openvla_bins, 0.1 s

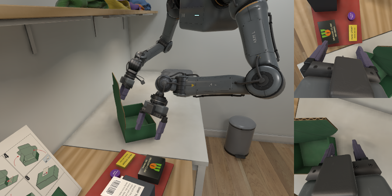R -159 -13 1128, -42 89 15, -34 -31 88, 58. L 3 139 750, -31 95 4, -77 -28 57, 94. Base. Camera 582, -3 -91 -42

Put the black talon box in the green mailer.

128 128 128 128 128 128 158 130 133 118 135 118 120 254 128 128 128
